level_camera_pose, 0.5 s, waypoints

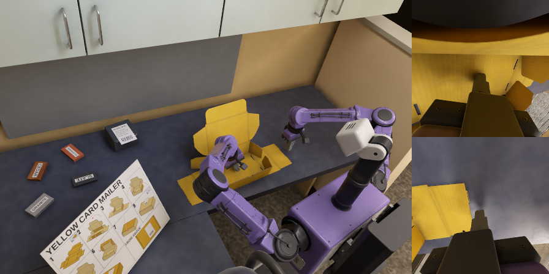R 527 1152 1121, 5 100 1, 83 -5 55, 0. L 266 1173 986, 38 90 20, 81 -43 41, 0. Base. Camera 1188, 7 71 70, 99 -11 0
R632788530505600501583495555000 L566793496538590520581457541000 B500500500

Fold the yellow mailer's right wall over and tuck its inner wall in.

R630793530505600501583495555000 L566796497538591519581458541000
